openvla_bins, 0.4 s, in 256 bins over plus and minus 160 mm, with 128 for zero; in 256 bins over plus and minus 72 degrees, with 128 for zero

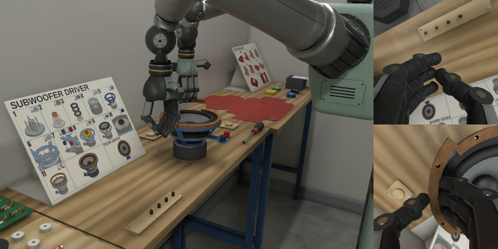R -6 -99 1342, -3 95 32, 43 30 -85, 9, tips 0 -17 144, 23 13 146, 0 10 147, -23 13 146. L -70 13 966, -3 95 31, -85 14 -51, 0, tips 0 8 144, 23 -2 145, 0 -7 148, -23 -2 145. Base. Camera 1380, 3 -95 -32

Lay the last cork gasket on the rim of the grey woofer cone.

120 143 115 128 133 129 0 128 128 128 128 128 128 128 128 128 128 128 128 128 128 128 128 128 128 0 128 128 128 128 128 128 128 128 128 128 128 128 128 128 128
